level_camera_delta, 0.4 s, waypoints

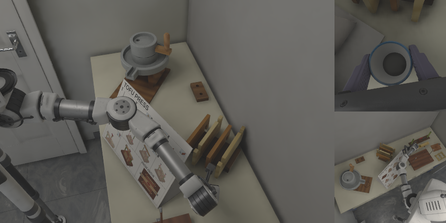R 116 930 456, 8 80 59, 99 0 -14, 59. Base. Camera 1020, 0 75 66, 100 0 0

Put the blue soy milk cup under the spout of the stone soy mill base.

R553362526499515500496
